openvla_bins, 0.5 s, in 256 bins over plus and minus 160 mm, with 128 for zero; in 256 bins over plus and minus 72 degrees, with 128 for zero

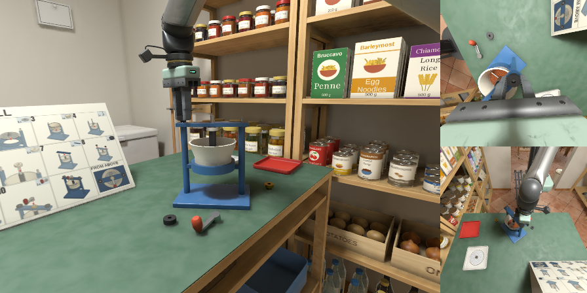R -99 -83 627, 2 97 22, -66 -15 74, 29. Base. Camera 292, -2 -97 -22

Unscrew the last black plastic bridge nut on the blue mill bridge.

128 128 128 126 26 105 0 128 128 128
